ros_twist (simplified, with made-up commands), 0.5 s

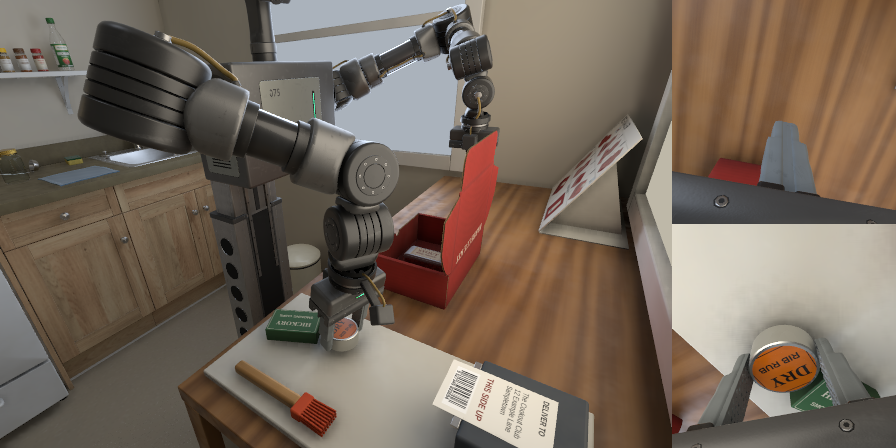R 477 -314 38, -21 6 -98, -27 -96 0, 55. L 510 264 162, 0 11 -99, 100 0 0, 0. Base. Camera 733 -659 431, -54 73 -42, 82 58 -5

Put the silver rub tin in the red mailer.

right_twist: {linear: {x: -0.024, y: 0.134, z: 0.138}, angular: {x: 0.00, y: 0.00, z: -0.88}}
right_gripper: {position: 0.052}
left_twist: {linear: {x: 0.000, y: 0.000, z: 0.000}, angular: {x: 0.00, y: 0.00, z: 0.00}}
left_gripper: {position: 0.000}
cmd_vel: {linear: {x: 0.000, y: 0.000}, angular: {z: 0.000}}
